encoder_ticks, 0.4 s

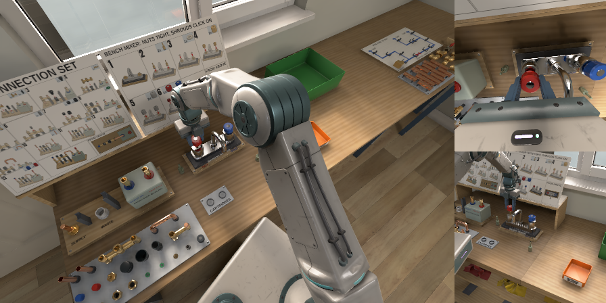R joints -65 52 13 78 -13 52 7, 242 590 145, 0 0 -100, 96 -28 0, 37. Torso joints 589. Base. Head 41 58. Camera -24 197 797, 40 35 -85, 66 -75 0
1311,2640,2199,2931,1899,2638,2132,37,589,0,0,2048,2516,2707

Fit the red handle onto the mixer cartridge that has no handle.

1310,2645,2198,2929,1898,2632,2133,27,589,0,0,2048,2515,2707
